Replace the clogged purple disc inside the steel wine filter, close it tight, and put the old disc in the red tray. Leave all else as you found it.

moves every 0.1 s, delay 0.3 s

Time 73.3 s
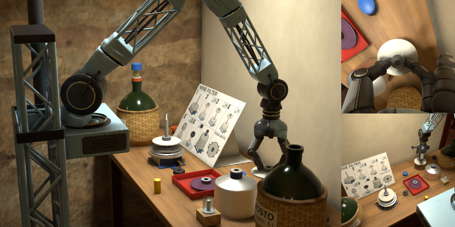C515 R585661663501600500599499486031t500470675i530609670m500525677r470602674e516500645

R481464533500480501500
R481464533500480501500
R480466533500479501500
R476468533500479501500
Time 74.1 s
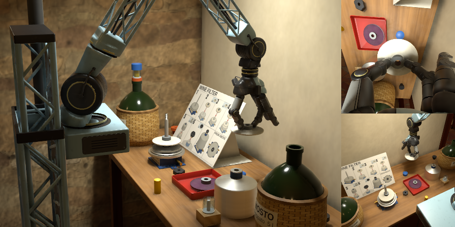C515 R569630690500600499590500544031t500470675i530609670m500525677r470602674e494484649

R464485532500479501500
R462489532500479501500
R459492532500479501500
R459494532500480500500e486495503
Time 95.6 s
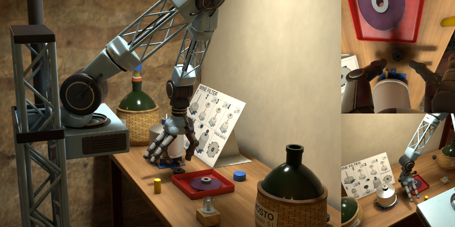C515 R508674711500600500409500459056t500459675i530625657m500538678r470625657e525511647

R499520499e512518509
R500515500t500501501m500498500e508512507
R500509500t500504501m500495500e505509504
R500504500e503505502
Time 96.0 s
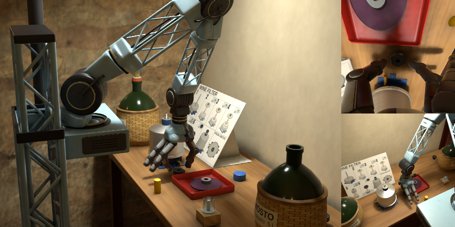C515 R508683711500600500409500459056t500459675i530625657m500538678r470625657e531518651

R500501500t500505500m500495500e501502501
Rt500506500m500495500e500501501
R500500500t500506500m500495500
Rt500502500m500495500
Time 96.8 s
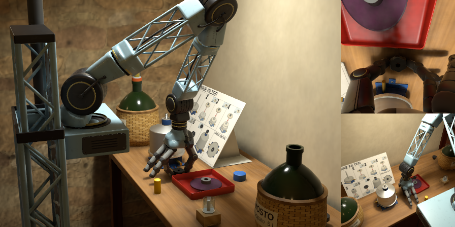C515 R508688711500600500409500459042t500465676i530625657m500531679r470625657e534522653

Rt500512497i500492506m500482495r500492506
Ri500492506r500492506
R500498500i500492505r500492505
R500491500i500492505r500492505
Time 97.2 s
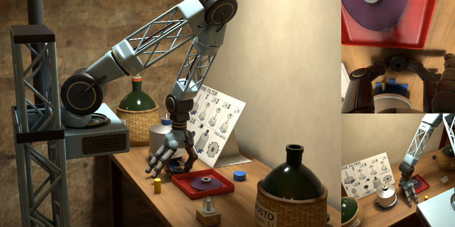C515 R508688711500600500409500459040t500467675i530617663m500530678r470616664e534522653

R500481500i500492505r500492505
R500468500i500492505r500492505
R500460500i500492504r500492504e475467482
R499455502500498500500i500492504r500494503e473468478
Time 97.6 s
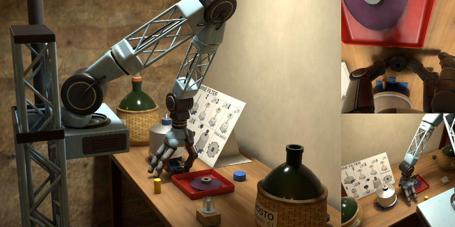C515 R508685711500600500409500459040t500467675i530607670m500530678r470606670e533521652

R499454505500496500500e473471477
R498455509500493500500i500496502r500496501e476476478
R496457512500490500500
R494457518500485501500
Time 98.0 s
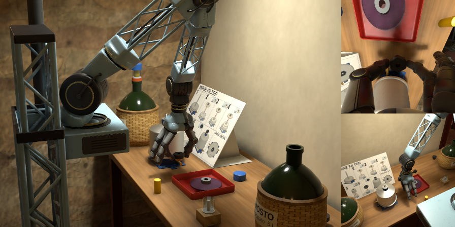C515 R508668712500600500410500457040t500467675i530597675m500530678r470598675e523508646

R492458524500481501500
R491462530500476500500
R490467534500472500500
R489471537500470501500
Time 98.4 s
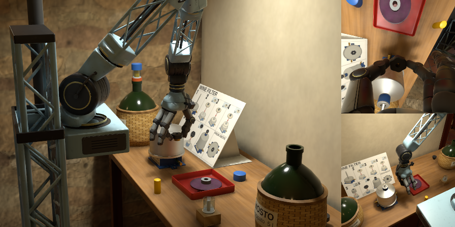C515 R506650718500600500418500442040t500467675i530595676m500530678r470594676e513498638

R489473537500470501500
R489474536500471500500
R489476535500473500500
R491480530501477500500
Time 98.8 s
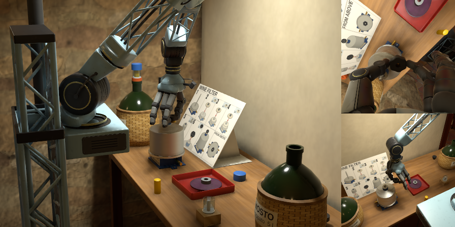C515 R502636732500600500448500415040t500467675i530595676m500530678r470594676e514499638

R493485523501481500500e512513512
R494495517500485500500
R496506514500489500500
R497512509500494500500
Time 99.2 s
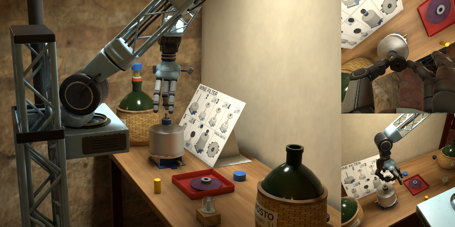C515 R498627746500600500483500402040t500467675i530595676m500530678r470594676e520504645

R498512503501498500500
R500509500
R501505500
R500502500500500500500
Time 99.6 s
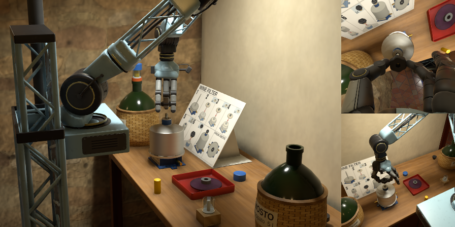C515 R496629751500600499497499400040t500467675i530595676m500530678r470594676e524509651

hold
hold
hold
R500501499
R501503499
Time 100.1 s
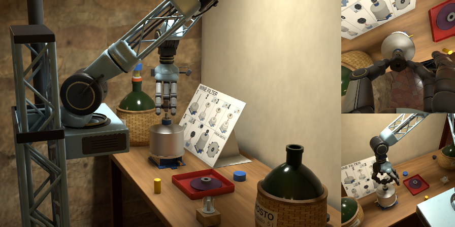C515 R496631751500600500497500400040t500467675i530595676m500530678r470594676e525510652

R501504499
R501504500
R500504500
R500505500
R500505500
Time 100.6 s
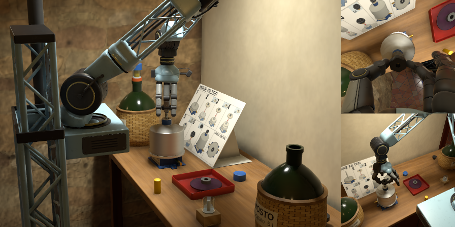C515 R497632751500600500497500400040t500467675i530595676m500530678r470594676e525511652

R500505500
R500505500
R500505500
R500505499
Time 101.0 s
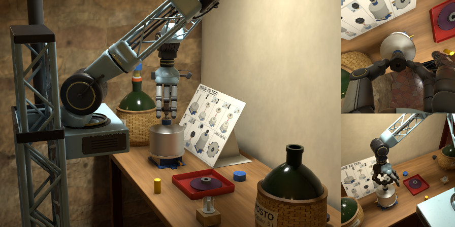C515 R497634751500600500497500400040t500467675i530595676m500530678r470594676e526512653

R501505499
R501505500
R500498500
hold
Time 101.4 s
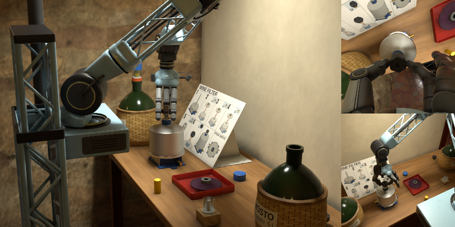C515 R496637751500600500497500400040t500467675i530595676m500530678r470594676e527512653

hold
R501500500
hold
hold
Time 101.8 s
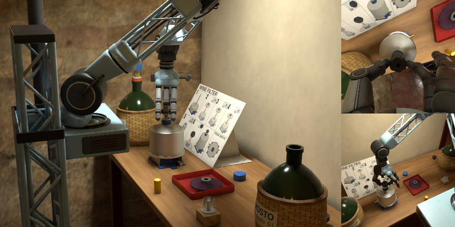C515 R496636751500600500497500400040t500467675i530595676m500530678r470594676e526512654

R501500500500511500500
R501500500500523500500
R501500499500535500500
R501500499500542500500
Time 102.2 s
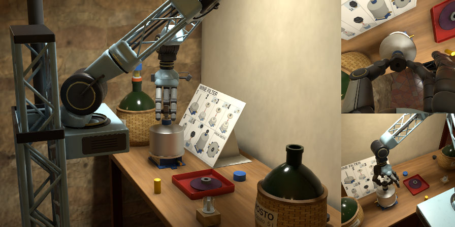C515 R496637751500600500495500400040t500467675i530595676m500530678r470594676e527512654

R501499499499547500500e477478509
R501499500499548500500
R501500500500549500500
R501500500500550500500
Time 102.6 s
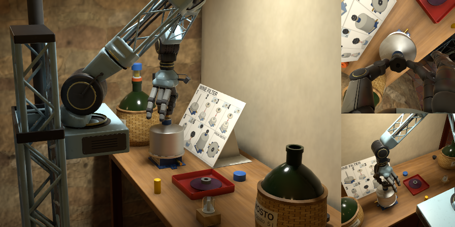C515 R496637750500600500445500416040t500467675i530595676m500530678r470594676e520505656

R501499500500551500500
R501499500500552501500
R500499500500552500500
R501500500499551500500
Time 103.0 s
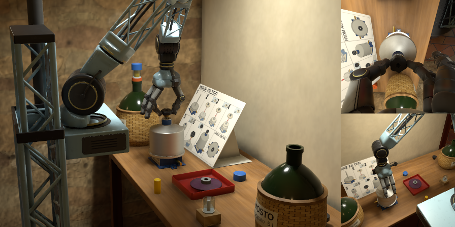C515 R496637751500600500404500474040t500468675i530595676m500531678r470594676e509496661

R500500500499551500500t500510498m500481494e477487513
R500500500500551500500
R500499500500551500500
R500499501500551500500
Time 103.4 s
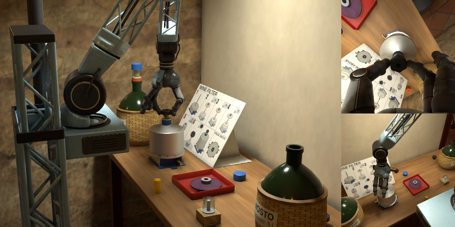C515 R496637751500600500412500547040t500468675i530595676m500531678r470594676e496488667

R501500501500551500500
R501500500500550500500
R500499500500550501500
R500499500500549501500
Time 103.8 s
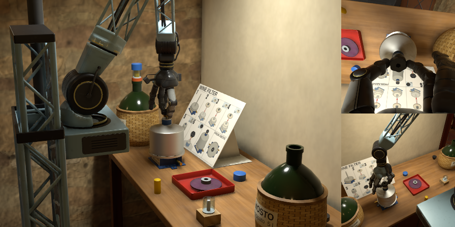C515 R496637751500600500468500595040t500467676i530595676m500531678r470594676e487483673

R500500500499549500500
R500500501499548500500e486497509
R500500501500547500500
R501500500500548500500
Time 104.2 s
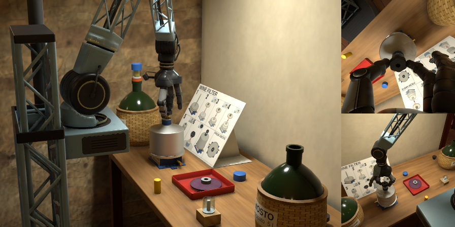C515 R496637751500600500540500592040t500467676i530595676m500530678r470594676e478480677

R500500500500548500500
R501500500500548500500
R501499500500548500500
R501499500500548500500
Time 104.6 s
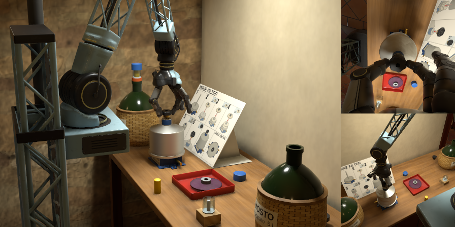C515 R496637751500600500591500542040t500467676i530595676m500530678r470594676e472479681

R501500500500548500500
R501500500500548500500
R500500500499548500500e490499506
R501500500499548500500
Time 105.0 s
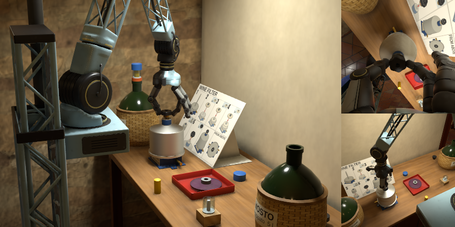C515 R496637751500600500596500473040t500466676i530595676m500529678r470594676e466478685

R501500499500548500500
R500499499500548500500
R501500499500548500500
R501500499500548500500
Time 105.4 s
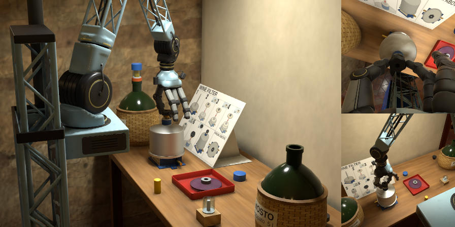C515 R496637751500600500555500417040t500466676i530595676m500529677r470594676e462478688

R501500499499545500500t500507498m500489497
R501500499499537500500t500501500m500498500
R501500499500526500500t500499500m500501500e487501507
R501500499500513499500
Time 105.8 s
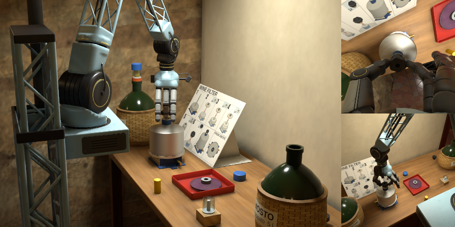C515 R496637750500600500487500401040t500466676i530595676m500529677r470594676e456478691

R500500499t500499500m500501500
Rt500499500
Rt500496500i500504498m500504500r500504498
Rt500494499i500515492m500506500r500516492
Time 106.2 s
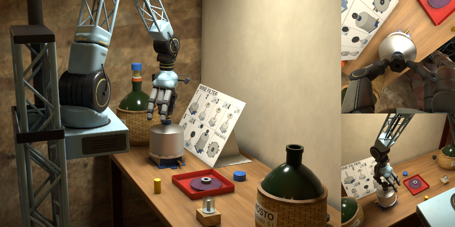C515 R496637750500600500456500410044t500464676i530595676m500531678r470594676e451478693

Ri500520489r500518490
Rt500498499i500519488r500521487
R500500500500494500500i500515489m500502500r500516489
R499500500500483500500t500501500i500510492m500501500r500511492
